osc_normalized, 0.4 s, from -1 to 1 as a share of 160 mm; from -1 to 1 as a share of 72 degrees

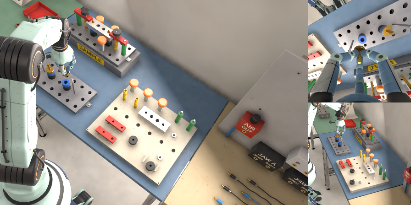R 375 223 158, -2 0 -100, 79 61 -1, 6, tips 0 -11 146, 9 6 146, -9 6 146. Base. Camera -61 -377 1149, 48 18 -86, 57 -81 16

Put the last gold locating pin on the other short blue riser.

[-0.004, 0.056, -0.302, 0.000, 0.000, 0.000, 0.83, -0.006, 0.002, -0.002, 0.000, 0.000, 0.000, -0.006, 0.000, 0.006, 0.000, 0.000, 0.000]
